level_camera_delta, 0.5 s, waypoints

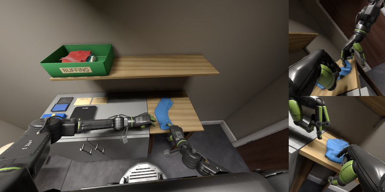R 157 636 251, -17 90 39, -3 -40 91, 44, tips 15 7 125, 15 89 125, 6 43 74, -10 40 66, -21 39 59. L 62 584 274, 68 73 12, -72 69 -11, 0, tips 21 -44 80, 18 -46 124, 6 -43 74, -10 -40 66, -22 -38 60. Base. Camera 1441, 0 74 67, 100 0 0

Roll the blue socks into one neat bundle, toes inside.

R500516498536502501505t500496500i500502500m499500500r500500499l500500500 L500500499t500499501i500499501m500500500r500500500l500500500 B500500500
